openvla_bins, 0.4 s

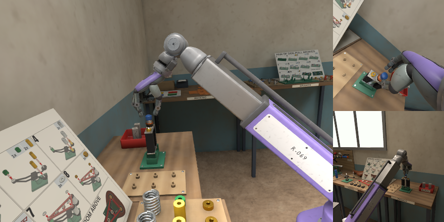R -61 4 701, 10 96 26, -99 8 8, 30, tips 14 25 122, 24 70 123, 7 70 123, -8 31 77, -18 32 69. Base. Camera 1181, -9 -96 -26

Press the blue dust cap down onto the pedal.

111 128 129 129 128 129 83 128 128 128 128 128 128 128 128 128 128 128 128 128 128 129 128 128 128
